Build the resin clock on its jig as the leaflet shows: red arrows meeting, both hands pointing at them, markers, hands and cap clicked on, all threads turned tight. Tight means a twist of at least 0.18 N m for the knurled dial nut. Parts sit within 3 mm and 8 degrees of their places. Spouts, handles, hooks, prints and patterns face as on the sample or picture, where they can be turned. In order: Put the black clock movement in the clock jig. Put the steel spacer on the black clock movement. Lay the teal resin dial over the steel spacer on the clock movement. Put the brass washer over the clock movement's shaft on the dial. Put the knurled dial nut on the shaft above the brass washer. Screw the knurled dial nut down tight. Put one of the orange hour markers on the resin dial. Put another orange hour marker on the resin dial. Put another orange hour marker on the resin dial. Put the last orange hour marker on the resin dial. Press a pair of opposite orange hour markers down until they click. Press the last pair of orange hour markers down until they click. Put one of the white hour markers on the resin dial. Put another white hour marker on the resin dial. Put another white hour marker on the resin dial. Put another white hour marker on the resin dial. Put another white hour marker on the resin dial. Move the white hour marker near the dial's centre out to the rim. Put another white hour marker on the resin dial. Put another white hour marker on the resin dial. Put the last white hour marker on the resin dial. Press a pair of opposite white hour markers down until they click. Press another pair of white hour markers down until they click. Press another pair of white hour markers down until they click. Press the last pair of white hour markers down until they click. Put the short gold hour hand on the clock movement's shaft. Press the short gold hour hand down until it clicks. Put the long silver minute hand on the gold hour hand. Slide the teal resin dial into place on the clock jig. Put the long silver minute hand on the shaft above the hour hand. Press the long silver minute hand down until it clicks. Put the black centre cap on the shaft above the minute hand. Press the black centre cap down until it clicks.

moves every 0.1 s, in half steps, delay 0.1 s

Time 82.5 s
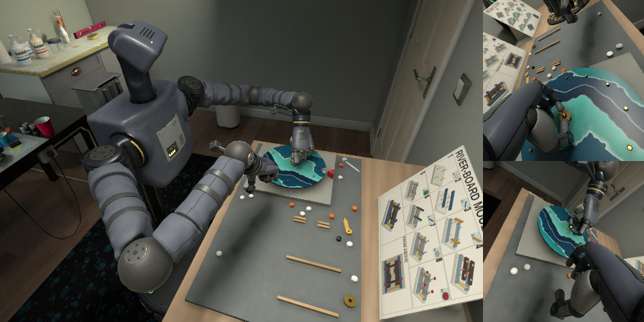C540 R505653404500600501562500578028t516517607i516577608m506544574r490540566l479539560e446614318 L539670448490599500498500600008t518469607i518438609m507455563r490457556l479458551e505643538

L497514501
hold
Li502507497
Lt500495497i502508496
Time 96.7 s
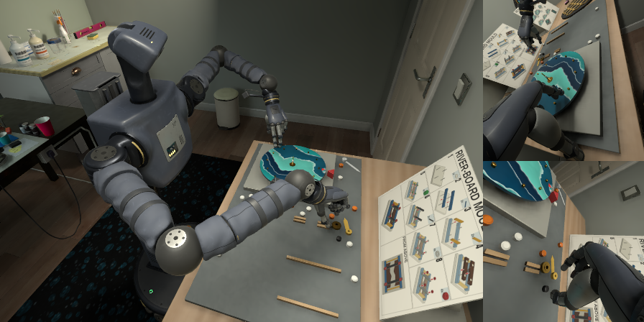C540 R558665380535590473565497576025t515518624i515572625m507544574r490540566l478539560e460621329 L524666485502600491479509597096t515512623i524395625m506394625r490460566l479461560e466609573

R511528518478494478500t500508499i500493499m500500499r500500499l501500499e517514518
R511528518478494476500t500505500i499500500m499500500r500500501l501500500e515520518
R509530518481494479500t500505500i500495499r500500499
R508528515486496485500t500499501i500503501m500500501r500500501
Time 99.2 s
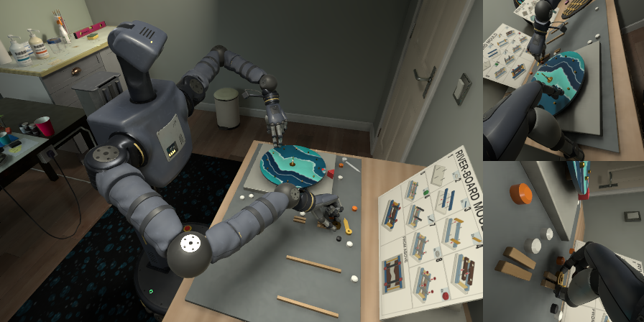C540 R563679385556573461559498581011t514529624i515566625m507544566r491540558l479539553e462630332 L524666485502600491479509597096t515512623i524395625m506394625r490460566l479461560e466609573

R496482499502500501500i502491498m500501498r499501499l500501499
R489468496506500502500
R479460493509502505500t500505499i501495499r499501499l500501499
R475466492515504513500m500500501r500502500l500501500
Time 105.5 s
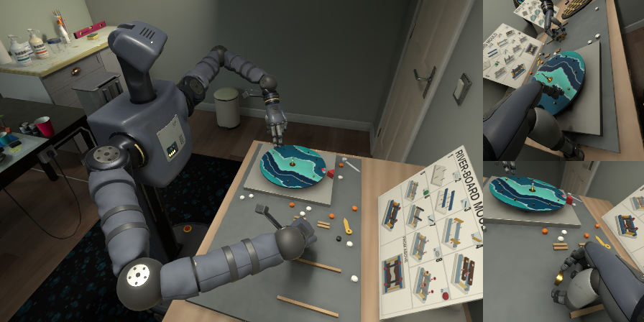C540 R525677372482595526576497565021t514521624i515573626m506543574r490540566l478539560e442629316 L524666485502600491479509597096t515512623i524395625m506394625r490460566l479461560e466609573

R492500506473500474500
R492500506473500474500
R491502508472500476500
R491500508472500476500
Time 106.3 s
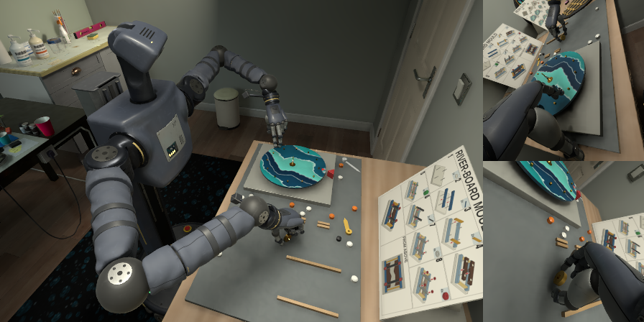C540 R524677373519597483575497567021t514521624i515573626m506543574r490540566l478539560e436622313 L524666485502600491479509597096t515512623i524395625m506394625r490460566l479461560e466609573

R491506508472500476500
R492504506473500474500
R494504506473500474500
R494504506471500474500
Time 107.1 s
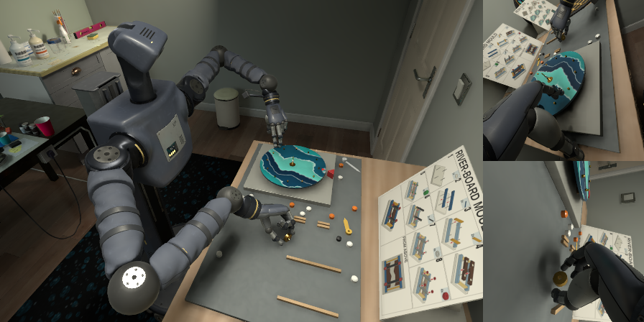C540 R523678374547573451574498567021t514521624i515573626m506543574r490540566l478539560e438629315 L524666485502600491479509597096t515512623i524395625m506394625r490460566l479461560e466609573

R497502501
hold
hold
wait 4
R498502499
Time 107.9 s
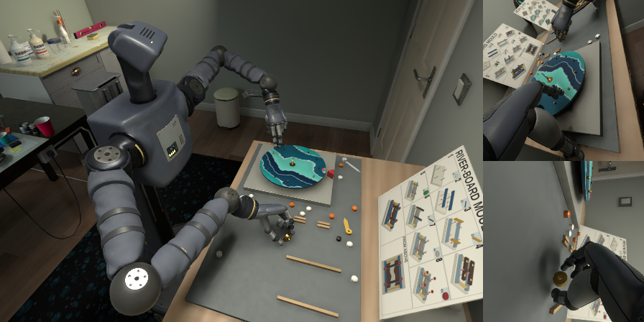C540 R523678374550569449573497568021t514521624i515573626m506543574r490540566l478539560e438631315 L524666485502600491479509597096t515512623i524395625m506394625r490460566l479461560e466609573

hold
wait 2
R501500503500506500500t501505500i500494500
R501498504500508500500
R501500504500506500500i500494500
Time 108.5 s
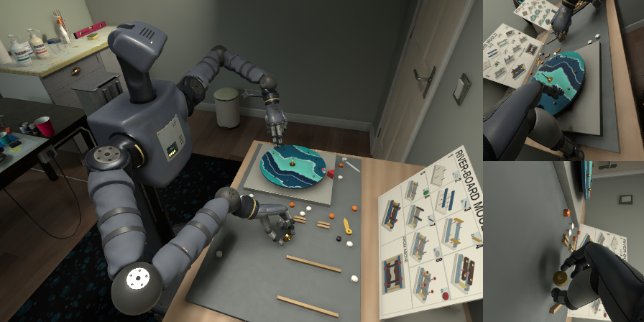C540 R524678374549569447575497566018t515524624i515570626m506543574r490540566l478539560e439631315 L524666485502600491479509597096t515512623i524395625m506394625r490460566l479461560e466609573

Rt500501500i500497499
Rt500505499i500493498m500500499r500500499l501500499
Rt501511498i501488497m500500497r500500497l501500497
Rt501514496i502486496
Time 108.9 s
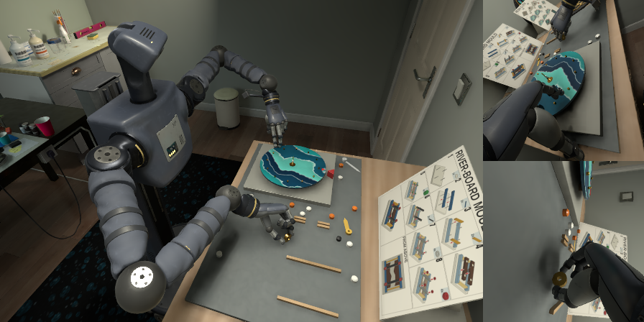C540 R524678374548569446576497565012t515527624i515565625m506543573r490540565l479539559e440632316 L524666485502600491479509597096t515512623i524395625m506394625r490460566l479461560e466609573

R497500501m500500497r500500497l501500497
R498496499503500503500t501514496i502487496m500500497r500500497l501500497
R498492499510500509500m500500497
R501492498518500516500m500500497r500500497l500500498
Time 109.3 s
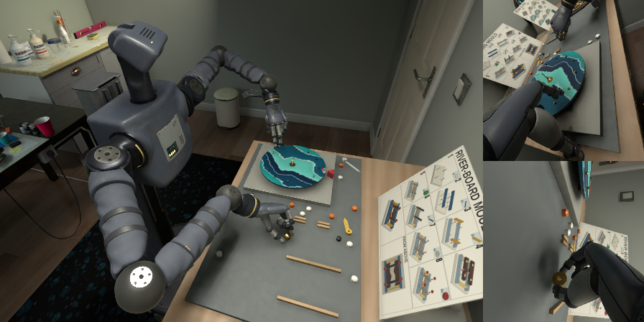C540 R524677374547571448576498565011t515528624i516564625m506543569r490540561l479539555e440631316 L524666485502600491479509597096t515512623i524395625m506394625r490460566l479461560e466609573

R501494496527500521500m500500497r500500497l500500498
R502494494531500522500e494472494
R501496496530500524500m500500497r499501498l500501498
R501496496530500524500
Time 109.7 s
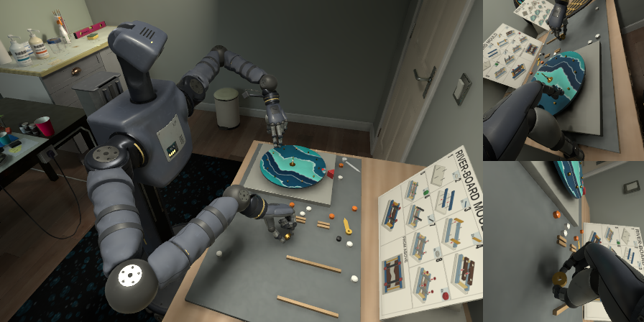C540 R524676374532588465576497564011t515528624i515564625m506543566r490540558l479539553e438625314 L524666485502600491479509597096t515512623i524395625m506394625r490460566l479461560e466609573

R502498494530500524500
R502498494530500524500m500501498r500501499l500501499
R501498496530500524500
R501500496530500524500
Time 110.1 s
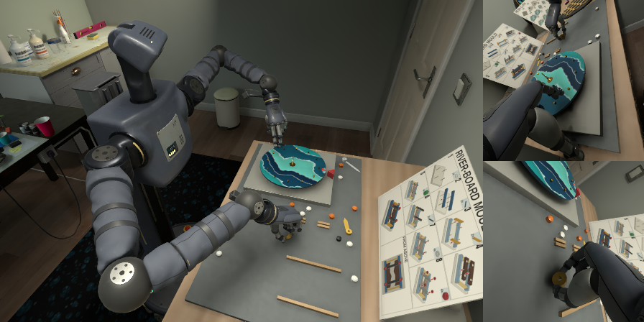C540 R524676373518597483577497564011t515528624i515564625m506544563r490541557l478541552e437623313 L524666485502600491479509597096t515512623i524395625m506394625r490460566l479461560e466609573

R501502496530500524500m500501500r500502499l500501499
R501502496530500524500
R501502496530500524500
R501504496530500524500
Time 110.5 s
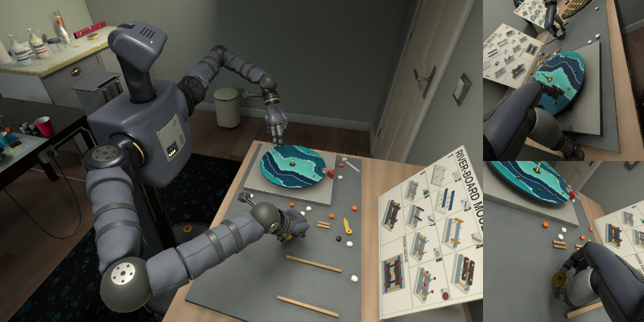C540 R525676373498600508577497563012t515528624i515564625m506545563r490543556l478542551e438624314 L524666485502600491479509597096t515512623i524395625m506394625r490460566l479461560e466609573

R501506496530502524500
R503506497530502524500
R501506496528500524500
R501506496529500522500
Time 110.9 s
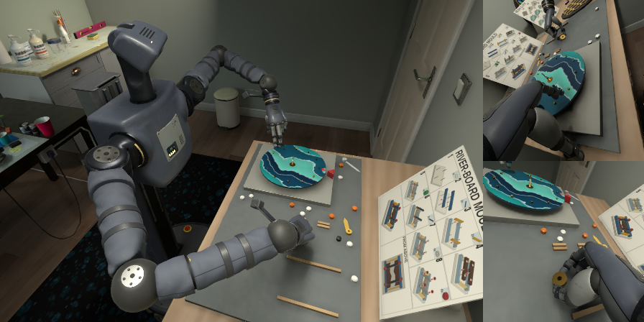C540 R525677373480594529578497562012t515528624i515564625m506545563r490543556l478542551e441629316 L524666485502600491479509597096t515512623i524395625m506394625r490460566l479461560e466609573

R501508496531500522500
R501510496530500524500
R501508496528500524500
R501508498525500521500e536518526
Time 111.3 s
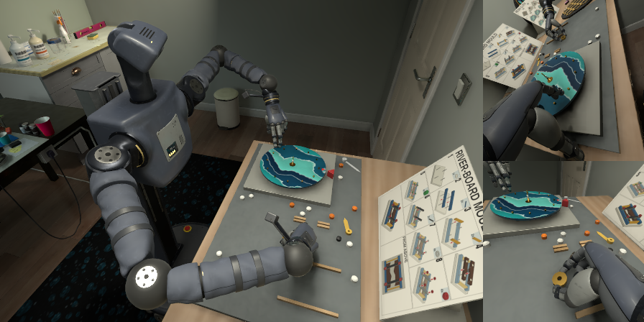C540 R525678372467582546579497561012t515528624i515564625m506545563r490543556l478542551e444634319 L524666485502600491479509597096t515512623i524395625m506394625r490460566l479461560e466609573

R499508497522500517500
R498506499511500510500
R497506501
hold
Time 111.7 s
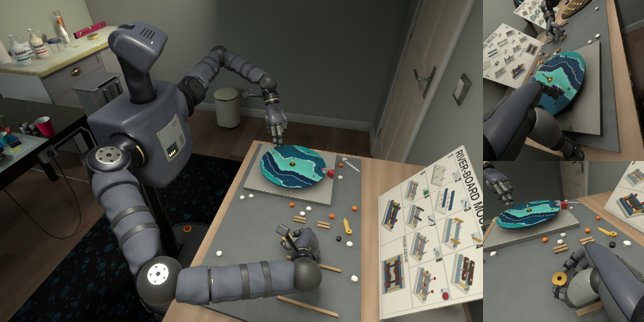C540 R526679372459572556579498561012t516528624i515564625m506545563r490543556l478542551e448637322 L524666485502600491479509597096t515512623i524395625m506394625r490460566l479461560e466609573

Rt500510498i501490498
Rt500503499i501496499
Rt500499500i500501500
R495506503t500498500i500502500
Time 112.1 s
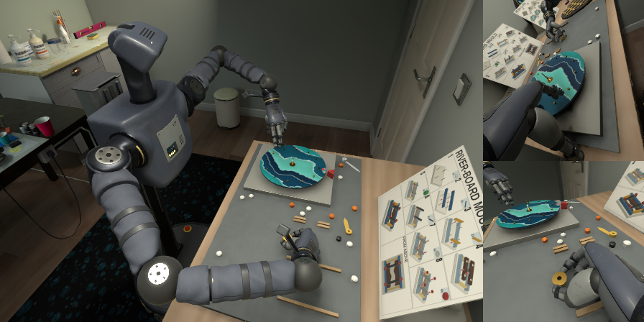C540 R526679372459572556579498561013t516527624i515566625m506545563r490543556l478542551e448637322 L524666485502600491479509597096t515512623i524395625m506394625r490460566l479461560e466609573

Rt500496500i500503500
Rt499495500i500503499
R495504503t499493501i500505500m500499505r500498504l500498504
Rt499492501i500505500m500500506r500499504l500499503
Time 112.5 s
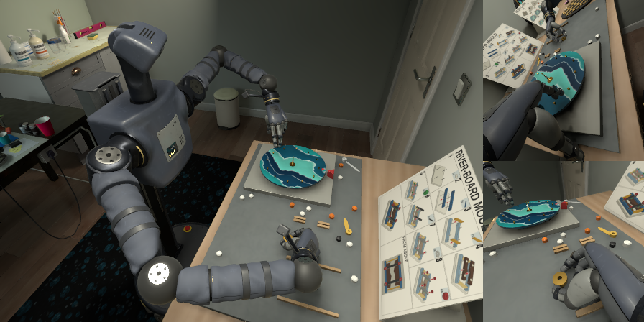C540 R526679372459572556579498561015t516526623i515569625m506545563r490543556l478542551e448637322 L524666485502600491479509597096t515512623i524395625m506394625r490460566l479461560e466609573

Rt498491501m500500506r500498507l501498506
Ri500501500m500500506
Rt497493501m500499505r500500504l500500503
R496498501497500497500t497493501m500499504r500500502l500500502
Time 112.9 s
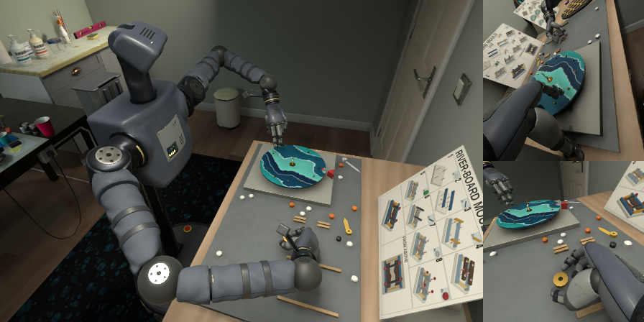C540 R526679372459572556579498561022t517522624i515573625m506544572r490541563l478539557e448637322 L524666485502600491479509597096t515512623i524395625m506394625r490460566l479461560e466609573

R494490500492500493500r500500502l500500502
R493486502482500486500t497495500
R494484504475500481500t500501500r500500501
R494484506471498478500t501505500
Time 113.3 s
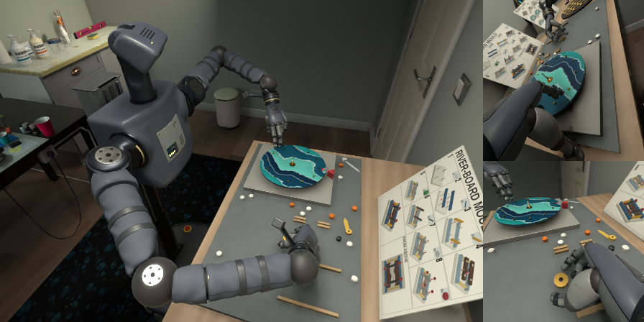C540 R525677372466581547579498562027t514516625i515573625m506543574r490541565l478539559e445633319 L524666485502600491479509597096t515512623i524395625m506394625r490460566l479461560e466609573

R494486506471498478500
R494486506471500478500
R494486504471500478500
R494488506469500478500
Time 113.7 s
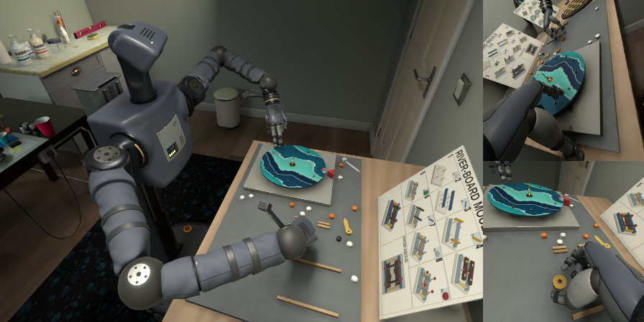C540 R525674373479594528578499562023t515520625i515573625m506543574r490541566l478539559e441627316 L524666485502600491479509597096t515512623i524395625m506394625r490460566l479461560e466609573

R492488506469500478500e497470495
R492490506471498478500e497468495
R494490506473498479500e501474498
R494492506478500484500e504488501
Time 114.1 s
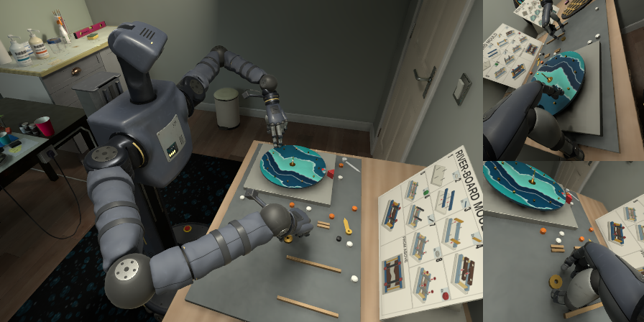C540 R525672373495600507578500563023t515520625i515573625m506543574r490541566l478539559e439621314 L524666485502600491479509597096t515512623i524395625m506394625r490460566l479461560e466609573

R494492504487500489500e509492505
R496498501494500494500
R497500501
hold
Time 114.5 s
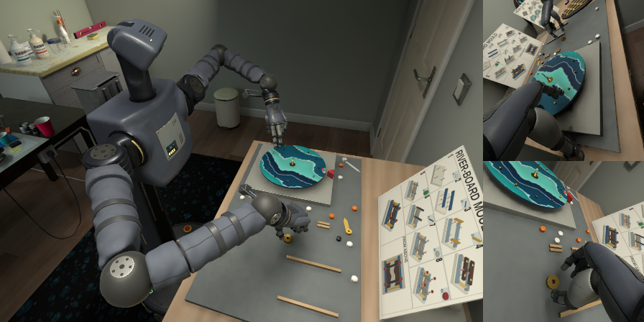C540 R525671373500600500578500563023t515520625i515573625m506543574r490541566l478539559e438619314 L524666485502600491479509597096t515512623i524395625m506394625r490460566l479461560e466608573

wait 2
Rt500497500i500505501m500500504
Rt500487501i502515502m499504521
Rt500476501i506526501m498525543
Rt500472498i506523499m499549544
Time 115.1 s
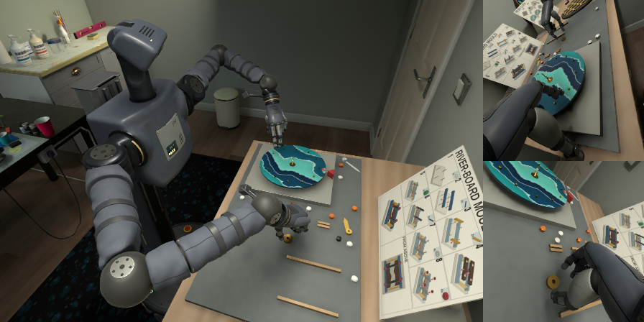C540 R525671373500600500578500563029t515517625i516579626m506543581r490541566l478539559e438619314 L524666485502600491479509597096t515512623i524395625m506394625r490460566l479461560e466608573

Rt501480497i506517497m501557528
Rm502536508
Rm501519500
hold
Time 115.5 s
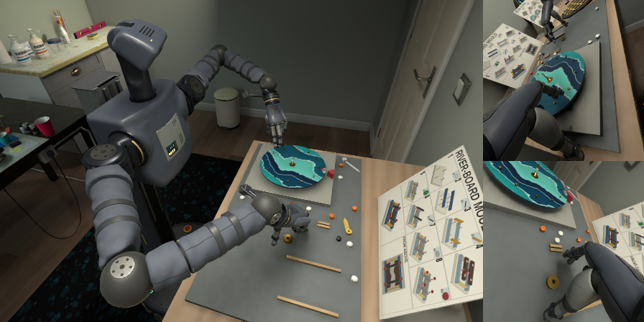C540 R525671373500600500578500563096t515489623i523605625m506601625r490541566l478539559e438619314 L524666485502600491479509597096t515512623i524395625m506394625r490460566l479461560e466608573

hold
hold
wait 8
R498504499499498502500t499506501i500497501m500497500
R498506499499496502500t499516501i500489501m500488500
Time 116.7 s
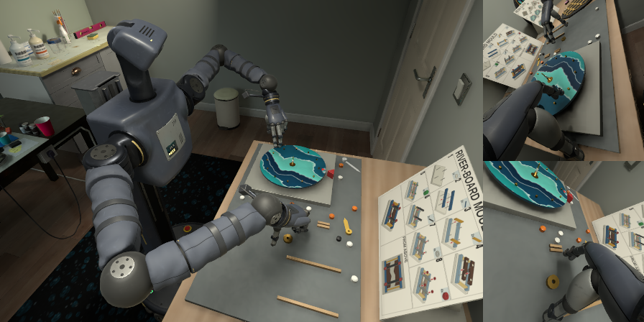C540 R525671373500600500578500563096t516488623i523605624m506606625r490541566l478539559e439619314 L524666485502600491479509597096t515512623i524395625m506394625r490460566l479461560e466608573

R498508499500494500500t500516501i500489501m500487500
R497508501500494500500t500513500i501489500m500488500
Rt500513500i501490499m500488500
Rt500515500i500489500m500488500
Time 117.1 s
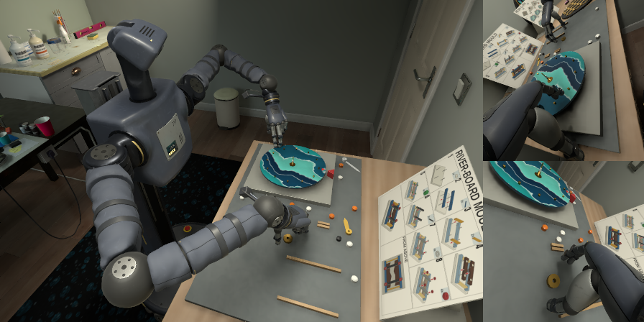C540 R525672373500600500575500566073t515505624i523593626m506593625r490541566l478539559e439620314 L524666485502600491479509597096t515512623i524395625m506394625r490460566l479461560e466608573

Rt500508500i500489500m500488500
Rt500504500i500488500m500488500
Rt500502500i500490500m500495500
Ri500495500m500495500
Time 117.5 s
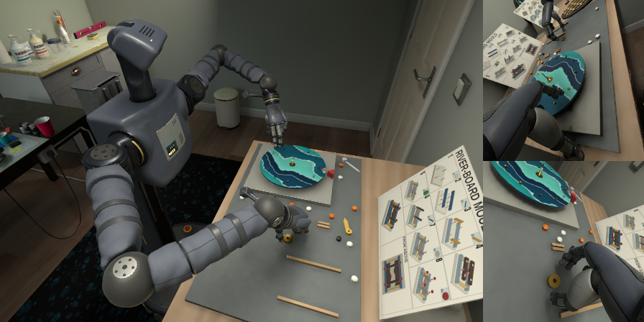C540 R525672373499600500575501566044t515517624i524577625m506576625r490541566l478539559e439620314 L524666485502600491479509597096t515512623i524395625m506394625r490460566l479461560e466608573

Rt500503500i500498500
Rt500501500i500498500m500498500
Rt500507499i500495499m500497499r500500499l501500499
Rt500502500i500498500m500499500r500500501l501500500
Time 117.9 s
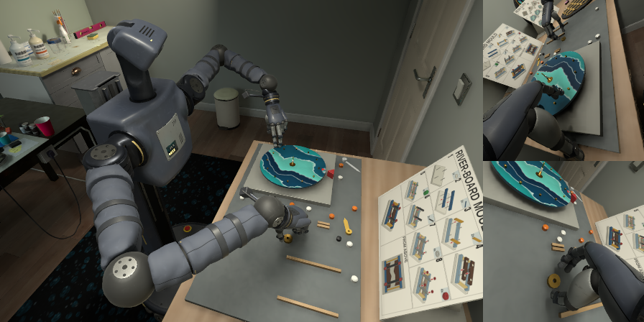C540 R525672373499600500575501566037t515520624i524572625m506573625r490541565l479539559e439620314 L524666485502600491479509597096t515512623i524395625m506394625r490460566l479461560e466608573

Ri500501500m501500500
Rt500498500l500500501
R498504499
R498518499t500499500
R496532501t500504500i500496500m500496500
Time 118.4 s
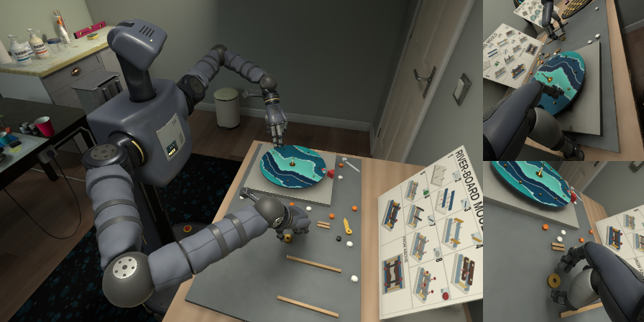C540 R525673373500600500575500566036t515521624i524572625m507573625r490541566l479539559e439620314 L524666485502600491479509597096t515512623i524395625m506394625r490460566l479461560e466608573

R496534501i500495500
R497528501t500505500i500495500m500496500
R497516501t500504500i500495500m500496500
Rt500503500m500496500
